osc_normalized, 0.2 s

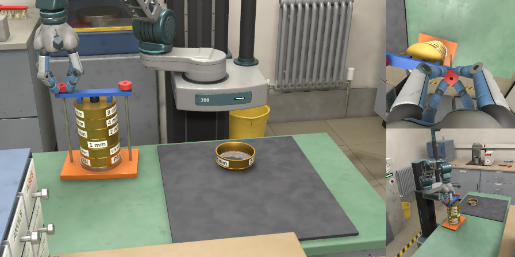R 404 -412 246, -1 0 -100, -56 -83 0, 28, tips 0 -23 157, 24 0 157, 0 24 157, -22 0 157. Base. Camera 1612 -211 707, -89 10 -45, 11 99 0

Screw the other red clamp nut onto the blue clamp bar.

[0.000, 0.003, 0.002, -0.001, -0.008, -0.352, 0.86, 0.000, 0.014, -0.009, -0.021, 0.000, -0.012, 0.000, -0.021, -0.013, 0.018, 0.000, -0.013, 0.000, 0.000, 0.001]
